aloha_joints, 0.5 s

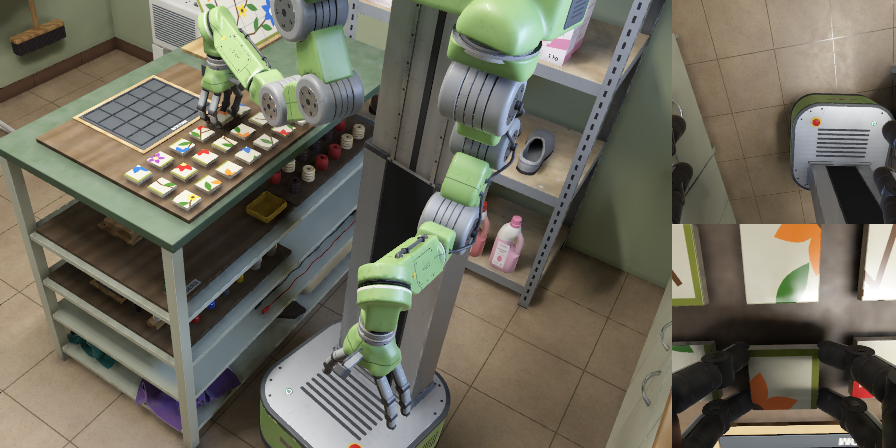R joints 100 -30 76 59 131 132 20, 16 -557 43, 0 0 -100, 98 19 0, 41, tips 18 -28 146, 18 29 146, -18 29 146, -18 -29 146. L joints 14 -36 60 89 61 -149 136, 369 271 50, 0 0 -100, 0 -100 0, 126, tips 18 74 147, 18 -74 147, -18 -74 147, -18 74 147. Torso joints 754. Base. Camera 967 660 1034, -58 -48 -66, -69 72 8
[0.251, -0.626, 1.050, 1.549, 1.062, -2.598, 2.382, 1.00, 0.018, 0.074, 0.147, 0.018, -0.074, 0.147, -0.018, -0.074, 0.147, -0.018, 0.074, 0.147, 1.746, -0.530, 1.330, 1.024, 2.293, 2.306, 0.358, 0.33, 0.018, -0.028, 0.146, 0.018, 0.029, 0.146, -0.018, 0.029, 0.146, -0.018, -0.029, 0.146, 0.754, 0.000, 0.000, 0.000]

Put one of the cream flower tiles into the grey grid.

[0.250, -0.626, 1.050, 1.548, 1.061, -2.598, 2.382, 1.00, 0.018, 0.074, 0.147, 0.018, -0.074, 0.147, -0.018, -0.074, 0.147, -0.018, 0.074, 0.147, 1.582, -0.257, 1.189, 0.949, 2.219, 2.412, 0.865, 0.21, 0.018, -0.013, 0.142, 0.018, 0.006, 0.139, -0.018, 0.006, 0.139, -0.018, -0.006, 0.139, 0.754, 0.000, 0.000, 0.001]
